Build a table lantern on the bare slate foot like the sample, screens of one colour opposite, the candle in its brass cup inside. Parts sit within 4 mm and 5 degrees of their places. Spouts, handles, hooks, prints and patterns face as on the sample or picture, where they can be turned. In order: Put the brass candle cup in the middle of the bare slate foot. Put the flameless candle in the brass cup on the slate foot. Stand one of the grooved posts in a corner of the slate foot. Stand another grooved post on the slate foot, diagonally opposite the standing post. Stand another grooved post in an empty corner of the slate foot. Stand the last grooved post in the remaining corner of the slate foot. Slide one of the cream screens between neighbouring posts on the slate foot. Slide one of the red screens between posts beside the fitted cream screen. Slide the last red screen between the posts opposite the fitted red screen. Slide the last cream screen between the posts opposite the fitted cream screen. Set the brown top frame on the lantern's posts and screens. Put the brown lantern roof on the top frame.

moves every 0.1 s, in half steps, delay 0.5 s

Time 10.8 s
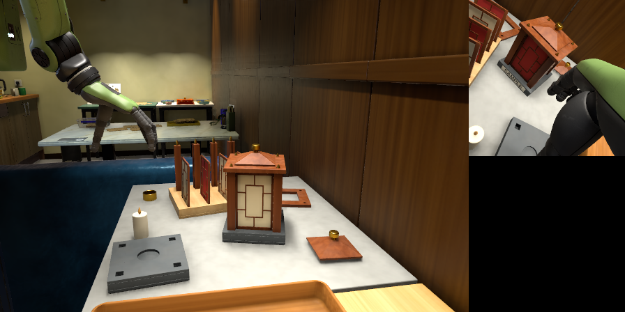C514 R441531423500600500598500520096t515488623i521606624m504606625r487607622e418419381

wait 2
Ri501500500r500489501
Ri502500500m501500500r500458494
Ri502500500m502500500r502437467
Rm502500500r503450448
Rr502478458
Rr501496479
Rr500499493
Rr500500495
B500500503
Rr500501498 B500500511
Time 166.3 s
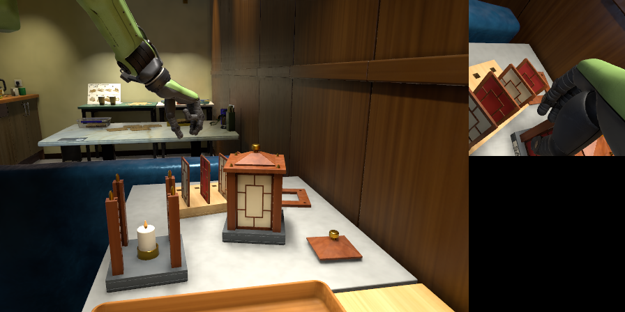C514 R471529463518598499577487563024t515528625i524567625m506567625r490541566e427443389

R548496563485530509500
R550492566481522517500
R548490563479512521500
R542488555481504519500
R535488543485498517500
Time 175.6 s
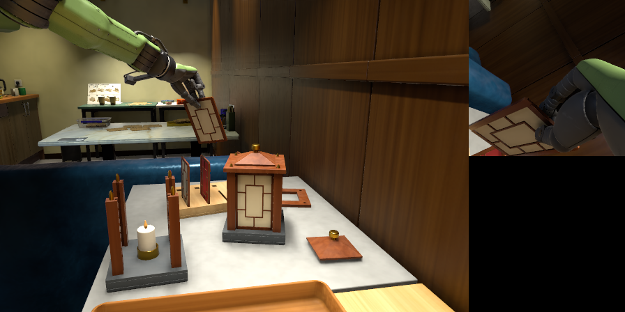C514 R474513489550584522520464591000t515538624i523554625m506553625r490544555e422457390

R486488505484466501500
R483488507484466501500
R483490507482466501500
R483490507484466503500
R481490509484466503500
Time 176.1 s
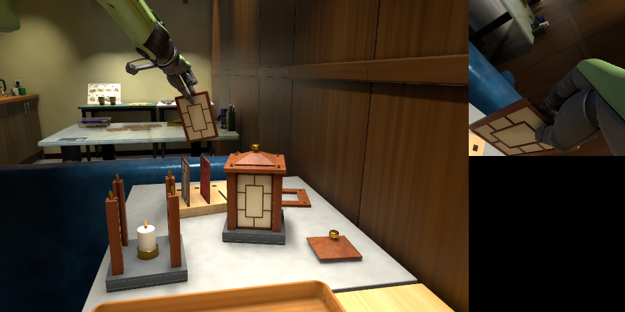C514 R469510489543587526489477597000t515538624i523553625m506553625r490544555e436433395

R479490509486466503500
R479488509486466505500
R479488507485466507500
R480486505487466507500
R482488505489472507500
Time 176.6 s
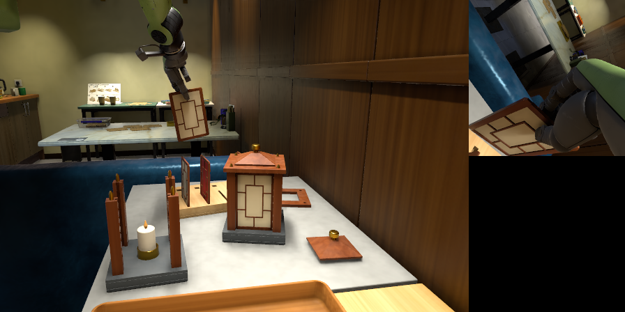C514 R464508491533591525459491591000t515538624i523554625m506554625r490544555e445415408

R486490503492478505500
R490492501494484504500t501515494m500494498
R494494500496490504500
R496496500
Rm499492496
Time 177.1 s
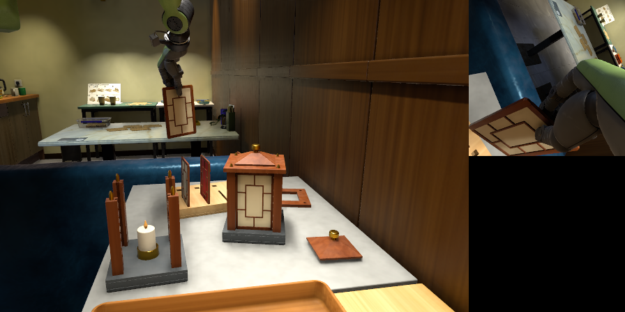C514 R458505492521595522434498575000t515538624i523554625m506553625r490544555e450403423

hold
hold
B500500497
B500500487
B500500473
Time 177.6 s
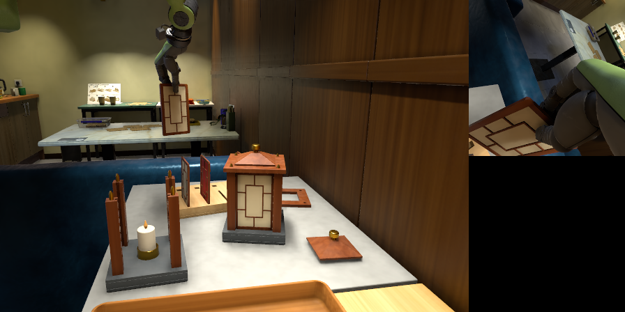C514 R457504492517597520428498569000t515539624i523554625m507554626r490544555e450400428

R500500498 B500500458
B500500446
B500500436
R498500498 B500500430
B500500426
